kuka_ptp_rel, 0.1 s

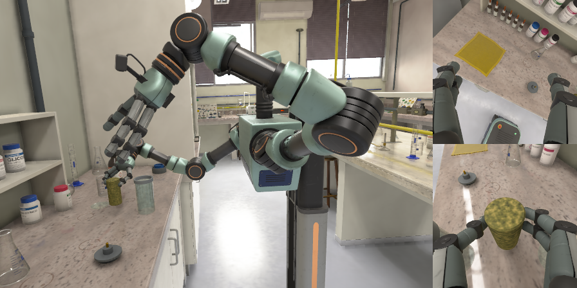R joints 50 7 69 62 -95 31, 679 -101 131, 23 82 -53, 96 -27 0, 46, tips 0 -31 145, 12 32 146, -12 32 146. L joints 37 113 108 -76 79 -46, 444 496 421, 67 12 -73, 39 -89 21, 126, tips 0 75 145, 12 -74 147, -12 -74 147. Torso joints 673. Base. Camera 266 990 493, -3 -98 -19, -100 4 -4

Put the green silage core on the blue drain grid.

R: PTP_REL {A1 -1.87, A2 2.44, A3 4.47, A4 0.08, A5 1.26, A6 4.43}
R: GRIP(31.3)
